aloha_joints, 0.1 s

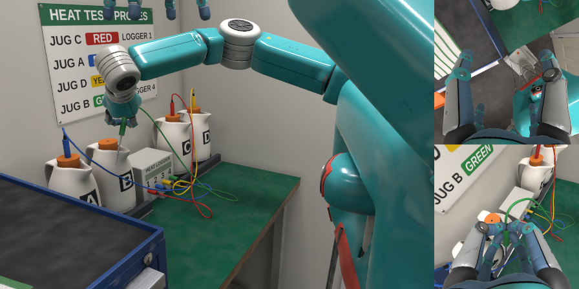R joints 104 42 -94 75 67 -102 -97, 611 -298 304, 32 -69 -65, -71 29 -65, 10, tips 0 -11 122, 9 0 122, 0 13 123, -15 0 123. L joints 145 9 -115 22 -23 115 -45, 418 -37 543, 0 0 -100, 0 -100 0, 126, tips 0 73 123, 73 0 123, 0 -73 123, -73 0 123. Torso joints 413. Base. Camera 230 468 532, 18 -92 -34, -98 -19 0
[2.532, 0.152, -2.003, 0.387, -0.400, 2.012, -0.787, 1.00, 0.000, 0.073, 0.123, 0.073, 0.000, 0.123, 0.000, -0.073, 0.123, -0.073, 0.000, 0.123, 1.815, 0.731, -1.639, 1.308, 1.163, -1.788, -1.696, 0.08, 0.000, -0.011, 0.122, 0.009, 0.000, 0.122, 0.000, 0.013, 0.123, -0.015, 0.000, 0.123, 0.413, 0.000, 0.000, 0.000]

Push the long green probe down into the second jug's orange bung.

[2.532, 0.154, -2.003, 0.393, -0.399, 2.008, -0.785, 1.00, 0.000, 0.073, 0.123, 0.073, 0.000, 0.123, 0.000, -0.073, 0.123, -0.073, 0.000, 0.123, 1.860, 0.689, -1.706, 1.226, 1.068, -1.769, -1.833, 0.00, 0.000, 0.002, 0.114, -0.009, 0.000, 0.110, 0.000, -0.008, 0.111, 0.006, 0.000, 0.111, 0.413, 0.000, 0.000, 0.000]
